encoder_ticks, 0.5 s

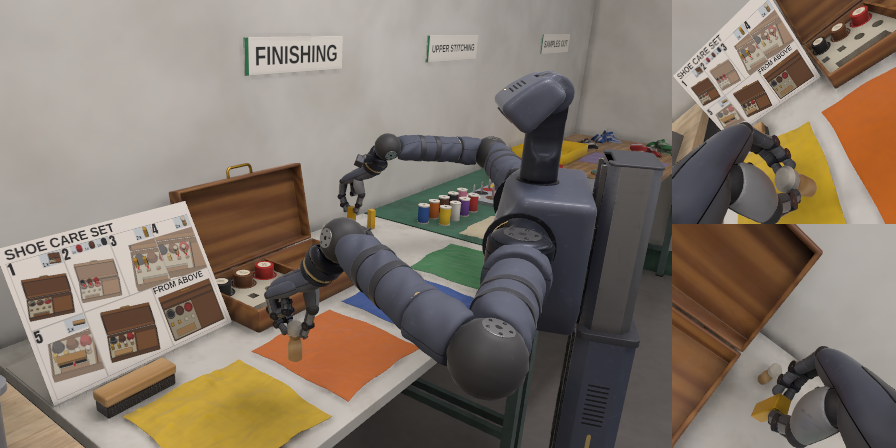R joints 105 75 -99 110 -116 74 -120, 540 -404 153, 0 0 -100, 93 -37 0, 15, tips 15 30 124, 23 61 125, 6 61 125, -10 42 56, -22 41 51. L joints 92 89 -81 131 80 -65 30, 430 320 155, 0 -1 -100, -97 26 0, 20, tips 15 -28 124, 24 -63 125, 6 -63 125, -10 -43 56, -22 -42 51. Torso joints 599. Base. Camera 85 1201 680, 28 -90 -33, -95 -31 3
3246,2904,921,3298,730,2886,678,15,15,30,124,23,61,125,6,61,125,-10,42,56,-22,41,51,3097,3064,1125,3540,2958,1304,2391,20,15,-28,124,24,-63,125,6,-63,125,-10,-43,56,-22,-42,51,599,0,0,2048

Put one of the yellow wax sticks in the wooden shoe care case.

3231,2702,916,3278,707,2943,854,1,16,43,120,22,53,122,6,54,123,-10,42,57,-21,41,51,3096,3064,1124,3540,2958,1305,2391,5,16,-39,121,22,-55,123,7,-58,123,-10,-43,56,-21,-42,51,599,0,0,2048
